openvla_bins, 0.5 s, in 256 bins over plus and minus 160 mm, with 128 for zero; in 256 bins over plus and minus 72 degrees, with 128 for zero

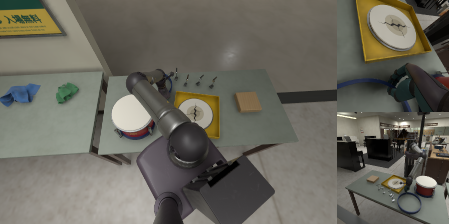R -31 -120 1166, -19 17 97, 53 85 -4, 5, tips 15 36 124, 23 55 125, 6 56 125, -10 40 62, -21 40 55. Base. Head -33 63. Camera 1020, 0 -45 -90

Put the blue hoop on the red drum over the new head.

128 115 101 128 128 128 0 128 128 128 128 128 128 128 128 128 128 129 125 128 129 126 128 128 128 128 128
